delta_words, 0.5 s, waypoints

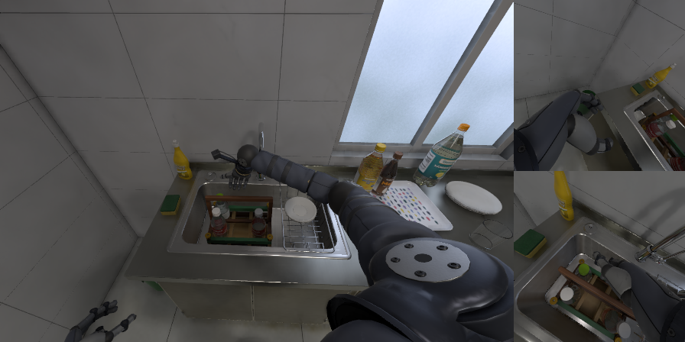R -102 578 540, -27 90 -35, -8 34 94, 0, tips 65 96 79, 23 80 105, 5 84 111, -13 79 106, -32 68 91. L -337 583 141, 42 51 75, 91 -21 -37, 57, tips 15 -11 125, 24 -82 126, 6 -83 126, -10 -40 66, -22 -39 59. Base. Head -34 40. Camera 716, 0 65 76, 100 0 0

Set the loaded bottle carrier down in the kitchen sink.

R right 10 up 80 near 100 tipaway 0 open 1t500500500i500501500m500500500r500500500l500500500 L right 0 tipaway 0 open 1t500501500i500499500m500500500r500500500l500500500 B500500500 E501500
